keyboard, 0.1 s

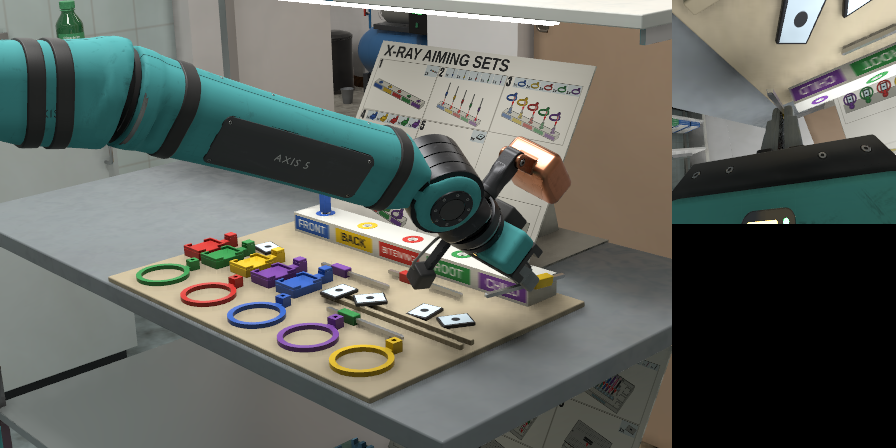R 206 486 1267, 51 70 51, -58 -15 80, 4. Camera 545, -1 31 95, 100 4 0

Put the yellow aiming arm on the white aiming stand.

> a6 r4 w5 i1 e2 j4 x4
